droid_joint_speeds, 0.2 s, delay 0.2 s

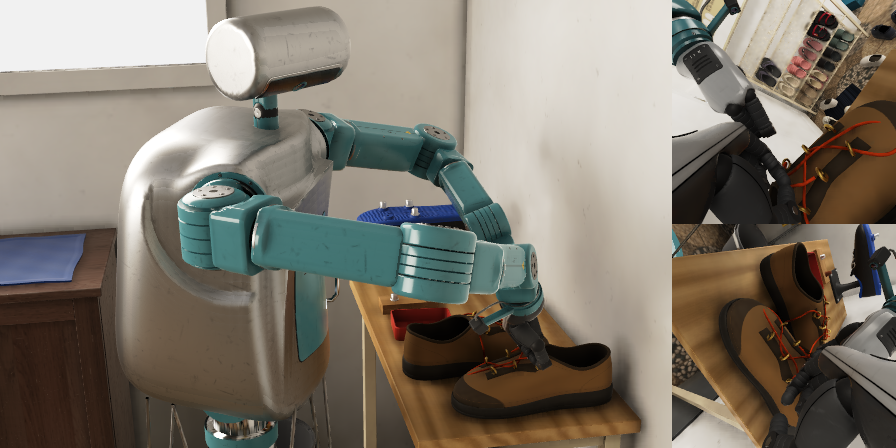R joints 98 18 -111 95 79 -37 -36, 504 18 116, 50 -7 -86, -29 93 -24, 5, tips 18 33 107, 18 61 108, 6 43 74. L joints 79 50 -95 115 50 -36 5, 484 121 99, 31 4 -95, -35 93 -8, 0, tips 17 -39 107, 19 -51 108, 7 -44 66. Torso joints 300. Base. Camera 469 -1337 817, -20 92 -32, 98 21 -2

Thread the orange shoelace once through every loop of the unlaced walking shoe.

[0.00, 0.00, 0.00, 0.00, 0.00, 0.00, 0.00, 0.96, 0.000, 0.000, 0.000, 0.000, 0.000, 0.000, 0.000, 0.000, 0.000, 0.06, -0.02, -0.06, -0.06, 0.23, 0.05, -0.18, 1.00, 0.000, 0.000, 0.000, 0.000, 0.000, 0.000, 0.000, 0.000, 0.000, 0.000, 0.000, 0.000, 0.00]
